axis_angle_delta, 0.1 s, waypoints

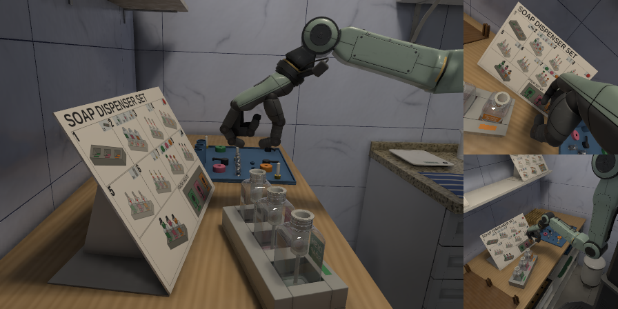R 513 119 156, 0 1 -100, 94 34 0, 15, tips 22 33 129, 23 80 131, 8 53 89, -13 48 79. Base. Camera 295 766 341, 36 -89 -28, -92 -39 4

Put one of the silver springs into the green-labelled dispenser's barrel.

position: 2.2 -4.5 -1.6; rotation: -0.19 -0.06 -0.98 2.1; gripper: 1.5; thumb: 0.0 0.0 0.0; index: 0.0 0.0 0.0; middle: 0.0 0.0 -0.1; ring: 0.0 0.0 -0.1
base: 0.0 0.0 0.1
